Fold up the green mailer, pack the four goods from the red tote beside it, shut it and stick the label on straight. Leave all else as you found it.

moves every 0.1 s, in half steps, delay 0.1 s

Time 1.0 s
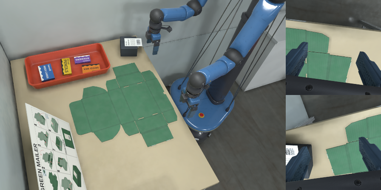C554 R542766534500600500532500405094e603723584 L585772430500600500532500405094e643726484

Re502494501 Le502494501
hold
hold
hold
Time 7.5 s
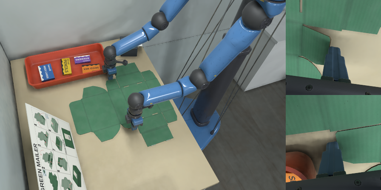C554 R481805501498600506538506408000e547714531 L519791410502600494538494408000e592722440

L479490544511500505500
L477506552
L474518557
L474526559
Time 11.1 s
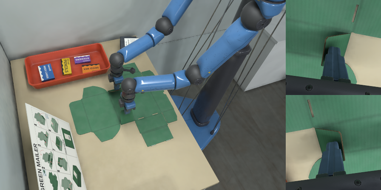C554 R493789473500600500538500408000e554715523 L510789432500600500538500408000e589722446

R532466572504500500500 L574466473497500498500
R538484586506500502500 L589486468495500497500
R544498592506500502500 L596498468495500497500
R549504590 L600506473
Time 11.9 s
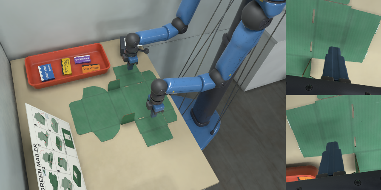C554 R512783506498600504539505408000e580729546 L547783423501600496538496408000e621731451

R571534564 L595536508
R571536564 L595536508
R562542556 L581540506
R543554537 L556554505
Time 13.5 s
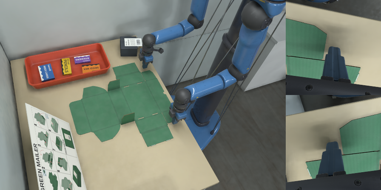C554 R534799525499600505538505408000e604730561 L575800425501600495538495408000e646728462

R502502501
R500514500 L501512503
R501526498 L500526504
R502526497 L498526503
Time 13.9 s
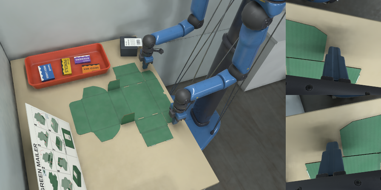C554 R534801525499600505538505408000e604730561 L576801425501600495538495408000e646728461

R503518495 L497518505
R504510490 L496508510
R505502489 L497502512
R505502489 L497494508
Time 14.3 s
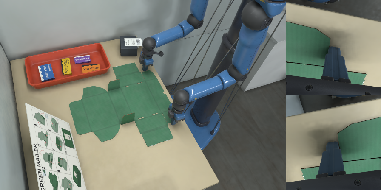C554 R535805524498600505538506408000e603730561 L575805427501600495538495408000e645729461

L498484506501500498500
R503502495498500499500 L497472508
L496464510
L492456516
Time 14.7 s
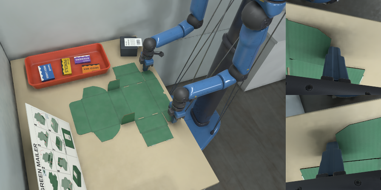C554 R535805524498600506538506408000e603730561 L575800428502600494538494408000e646728460

R502504497 L489452524
R501504498 L486454534
R500502500 L483460539
L480474542508500503500
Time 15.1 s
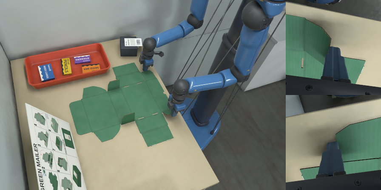C554 R535805524498600505538506408000e603730561 L572790433502600494538494408000e647728459

R499502502 L479488544511500505500
L478504550508500505500
L475514558
L474524559
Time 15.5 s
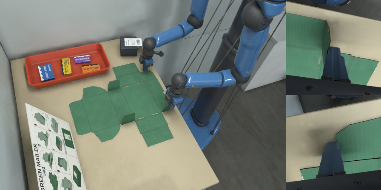C554 R535805524498600505538505408000e603730561 L568789443500600499538499408000e647729456

L474532557
L479542548
L485548535
R501502498 L492548521
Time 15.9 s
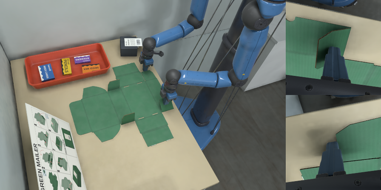C554 R535805524498600505538505408000e603730561 L563797454500600499538500408000e643729453

R503502495 L495542511
R503496492 L497524505
R504486493 L499510502
R504472490
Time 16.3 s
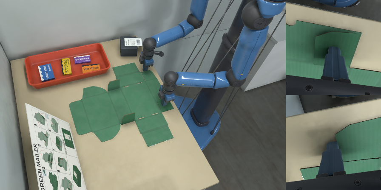C554 R535804523498600506538506408000e603730561 L563802456500600499538499408000e641730452

R505462489498500499500
R507456481
R510452473
R515454465
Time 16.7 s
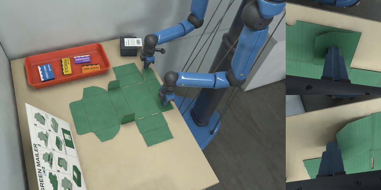C554 R536795521498600506538507408000e604730562 L563802456500600499538500408000e641730452

R517462459
R526476459492500497500 L507510504
R533488462489500495500 L515510507
R540504459490500496500 L524510511
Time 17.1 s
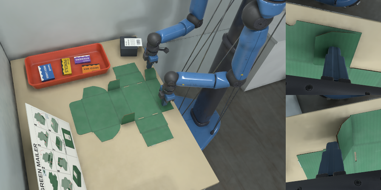C554 R540788513499600503538503407000e603730562 L563802457499600500538500408000e641730452

R544514452 L529510511
R545524448 L525510509
R539532446 L520510506
R534542458 L520510506
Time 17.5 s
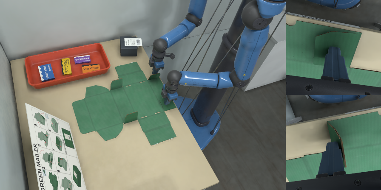C554 R550792503499600500538501407000e602730564 L567802459499600500539500408000e645729451

R533548474 L526510507
R528548489 L528510508
R523542498 L526510507
R513524501 L521510504
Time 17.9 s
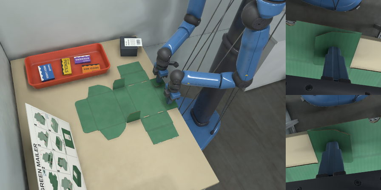C554 R556802498499600500538500407000e600730564 L570802460499600500539501408000e649728450

R506512502
R504512500501500498500
L507510500500502496500
hold
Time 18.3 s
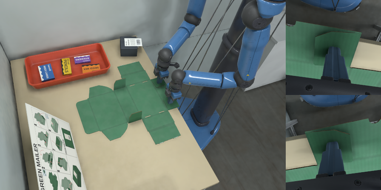C554 R557802498499600500538500407000e600730564 L572802461499600500539500408000e650728450

hold
R500472504502488501500 L508470495502514501500
R496434510502474504510 L507432493504526505500
R489422510503468507508 L498420489504532509500
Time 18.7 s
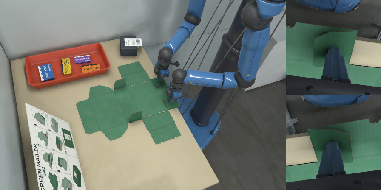C554 R557798498498600500544501410000e600730565 L572798460498600501532501405000e651728450

R485432509504468509512 L496432488504532509500
R484442506504466509500 L491442485504534509500
R485452505504464509506 L485452486504534509500
R496468500505466508500 L472470492504534509500
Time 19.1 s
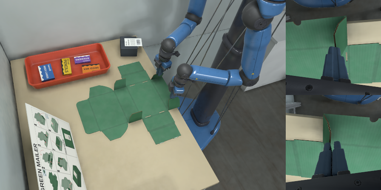C554 R554783500491600501567507426015e602730567 L571782457491599506504506400000e656726452

R511484493505468508505 L462486497504534509500
R522496488504466509500 L454496502504534509500
R526502486504466509504 L450502504504534509500
R527504484504466509500 L449504506504534509500
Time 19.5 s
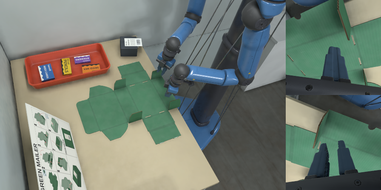C554 R557781498484599502581514444025e601730569 L562781457487598511481509402000e651728454

R530504483504466509504 L447506505505534510500
R530504483505466508500 L447506505504534512500
R528504485503466507504 L446504506502534511500
R527506484502466508500 L449504506504534509500
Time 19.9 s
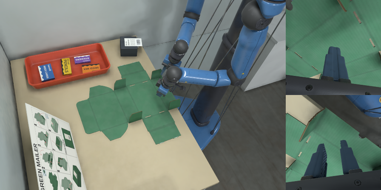C554 R563781494478597500592521467033e599729571 L551782458483597518456509411000e642730454

R526508486502466508505 L449504506505534510500
R518510490503472507500 L454508506505534510500
R508508495502484504500 L461510506504530509500
L477508502501518506500
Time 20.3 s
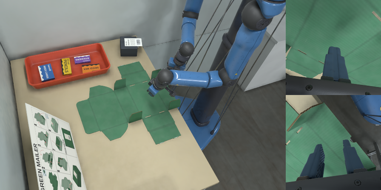C554 R568783492473596496596527489037e597729573 L540784460482595526434508426000e631731453

L493502500501506503500
hold
hold
B499500500
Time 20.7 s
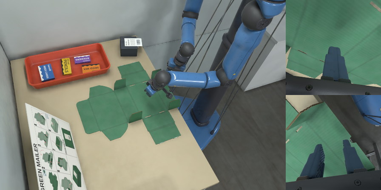C554 R567784492472596496596527490037e597729573 L538784460481594528429507429000e629731453

B492500500
B482500500
R504498500 B478500500
B484500500
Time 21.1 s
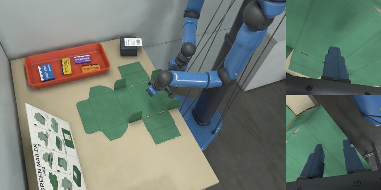C554 R571784493473596496596527490037e601729574 L542785461482594528430507429000e632731454

hold
hold
hold
hold
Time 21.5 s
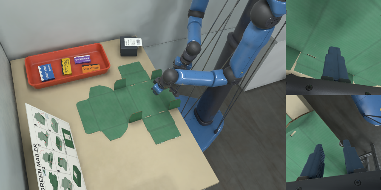C554 R576783494472596496596527490037e605729575 L546784463481594528430507429000e636731455

hold
hold
hold
hold
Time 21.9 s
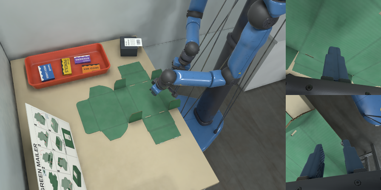C554 R575783494472596496596527490037e604729575 L546784462481594528430507429000e636731455

hold
R494502498500498500503 L494504498500502500500
R485510493501486503500 L488514497501510503500
R476520489503474507506 L483526497503520507500
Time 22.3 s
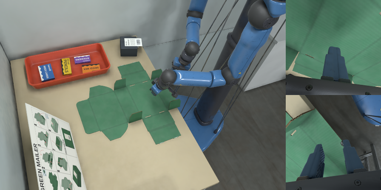C554 R574784494472596496596527492037e605729575 L545785462481594528428507431000e636731455

R473524487503468507500 L482530495503524507500
R473524487502468508503 L480530494503524507500
R476528489502468508500 L475532494504524509500
R484534492503466507503 L478534493502524508500
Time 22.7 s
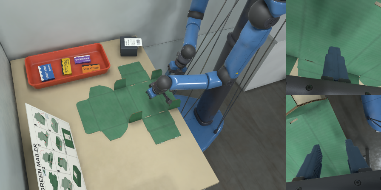C554 R568789491468594491593533515046e605729574 L541791461482592534417504444000e630731454

R492536495503466507500 L477530495503524507500
R498536499502470508500 L480528494503522507500
R500522500501482506500 L489516495501512506500
L498504499
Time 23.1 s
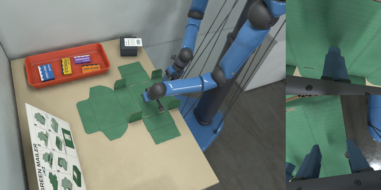C554 R566797490466593486586537537049e606729575 L536798460483591539409501459000e623730453

L502500501
hold
R500502500 L500502500
R500514500 L502514501
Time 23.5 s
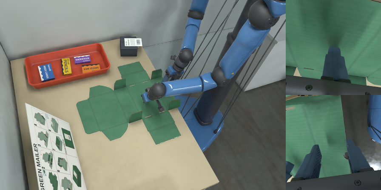C554 R566797490466593485585537537049e606729575 L536798460483591539409500459000e623730453

R500528500 L503528502500502500500
R500534500499500502500 L503530502
R498530499 L502524501
R492518495
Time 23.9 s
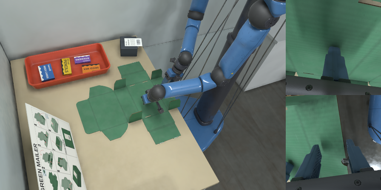C554 R567803490465593485585538537049e606729574 L536802460483590539408500460000e622730453

R484504492 L503520499
R485490493
R492478497
R490464496
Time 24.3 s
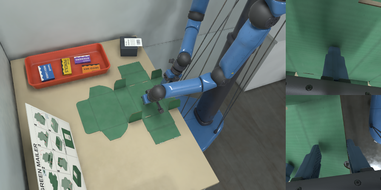C554 R565803489466593485585538537050e606729572 L536803460483590539408499460000e622730453

R486454491
R482450477496500495500
R477448462493500489500
R463450458490500486500
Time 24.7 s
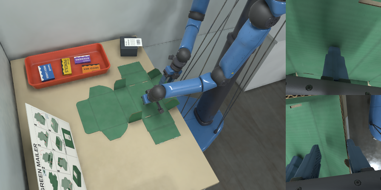C554 R563794487469594484586535537050e606729572 L536802460482590539408499460000e622730453

R450456463489500488500
R440466467486500489500
R440478471486500489500
R455496478490500494500
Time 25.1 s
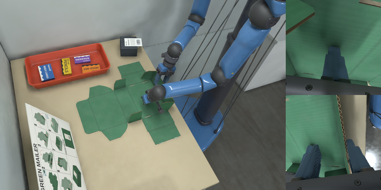C554 R553785481478595476589529535050e606730565 L536803460482590539408499460000e622730453

R471514486
R485528493501500498500
R493538496504500493500
R495540497508498484500
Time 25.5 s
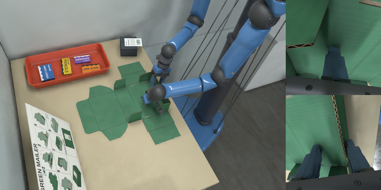C554 R549789479482595474590527535050e604731561 L536803460482590539408499460000e622730453

R497538498512496474500
R495538497514494471500
R498538496514494471500
R497538498509496482500
